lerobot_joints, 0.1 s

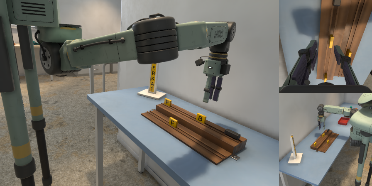R joints 60 102 -85 88 -78 95 -81, 760 -146 908, 0 1 -100, -94 -34 0, 40. Torso joints 618. Base. Camera 248 -659 1127, 36 88 -32, 93 -36 6
{"j1.pos": 60.5, "j2.pos": 102.0, "j3.pos": -85.1, "j4.pos": 88.1, "j5.pos": -77.9, "j6.pos": 95.0, "j7.pos": -80.9, "grip.pos": 34, "t1.pos": 618.1, "forward.pos": 0.0, "left.pos": 0.0, "turn_left.pos": 0.0}

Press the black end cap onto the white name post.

{"j1.pos": 63.1, "j2.pos": 100.1, "j3.pos": -87.1, "j4.pos": 84.8, "j5.pos": -80.3, "j6.pos": 93.6, "j7.pos": -85.0, "grip.pos": 34, "t1.pos": 618.0, "forward.pos": 0.0, "left.pos": -0.1, "turn_left.pos": 0.0}
